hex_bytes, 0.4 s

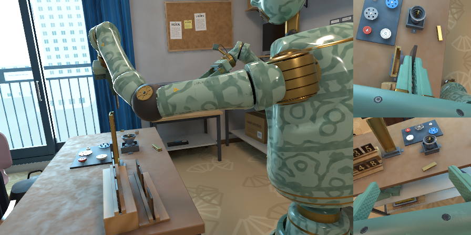R 114 79 1066, -83 54 -13, -14 1 99, 110. L -226 81 866, -9 83 56, 99 -1 17, 4. Base. Camera 394, -1 22 98, 100 7 0

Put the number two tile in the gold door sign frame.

8008008008008008000008067D780F8087FF7F4FFF800800800
